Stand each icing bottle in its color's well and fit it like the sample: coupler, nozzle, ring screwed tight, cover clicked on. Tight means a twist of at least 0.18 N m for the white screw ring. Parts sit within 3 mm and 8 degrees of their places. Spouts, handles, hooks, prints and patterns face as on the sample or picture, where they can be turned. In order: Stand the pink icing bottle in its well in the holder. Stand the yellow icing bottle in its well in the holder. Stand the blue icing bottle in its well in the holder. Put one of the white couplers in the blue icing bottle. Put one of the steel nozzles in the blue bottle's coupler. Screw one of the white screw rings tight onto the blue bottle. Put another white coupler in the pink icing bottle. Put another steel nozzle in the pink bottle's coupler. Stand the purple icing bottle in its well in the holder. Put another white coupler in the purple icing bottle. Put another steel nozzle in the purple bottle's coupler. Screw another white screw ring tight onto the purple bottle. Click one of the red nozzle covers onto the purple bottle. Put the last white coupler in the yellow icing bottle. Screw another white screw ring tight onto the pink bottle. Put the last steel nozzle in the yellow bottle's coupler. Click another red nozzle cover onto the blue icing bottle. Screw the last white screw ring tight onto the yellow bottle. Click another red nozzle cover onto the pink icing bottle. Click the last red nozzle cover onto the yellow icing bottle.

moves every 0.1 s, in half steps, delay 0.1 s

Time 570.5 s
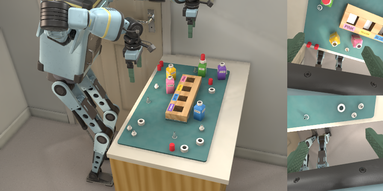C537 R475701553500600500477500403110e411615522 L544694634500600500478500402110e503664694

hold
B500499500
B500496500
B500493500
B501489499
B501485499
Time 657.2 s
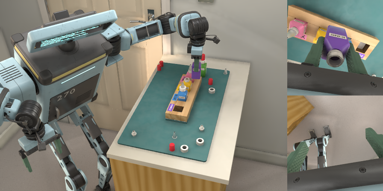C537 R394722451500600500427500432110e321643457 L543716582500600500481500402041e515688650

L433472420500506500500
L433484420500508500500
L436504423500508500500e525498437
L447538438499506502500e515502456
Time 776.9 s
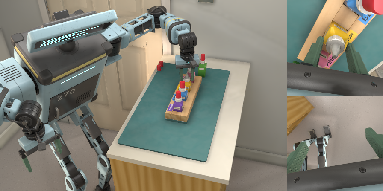C537 R394722451500600500427500432110e321643457 L534740595500600500400500497043e502685665

L500480500
L500458500
L500436500
L500426500
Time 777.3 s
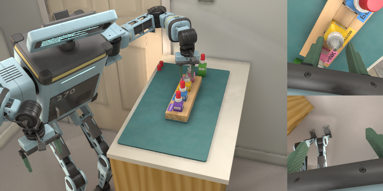C537 R394722451500600500426500432110e321643457 L534733595500600500400500497043e502685665

L500440500
L500462500
L500482500
hold
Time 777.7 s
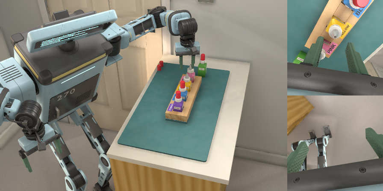C537 R394722451500600500426500432110e321643457 L534722595500600500400500497043e504685664

hold
hold
B500499506
B501496520
B503493537
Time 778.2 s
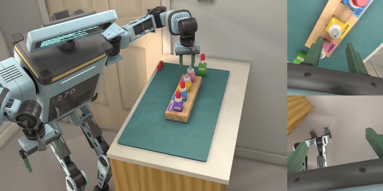C537 R395722451500600500427500432110e321643457 L534722596500600500400500497043e503685664

B504491551
L501500498 B505489561
B505489565
B505489565
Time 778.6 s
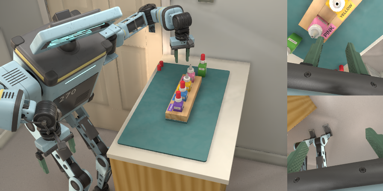C537 R411722450500600500437500422110e337643445 L528722613500600500402500483043e488685676

B504490559
B503491548
B502494533
B501497515
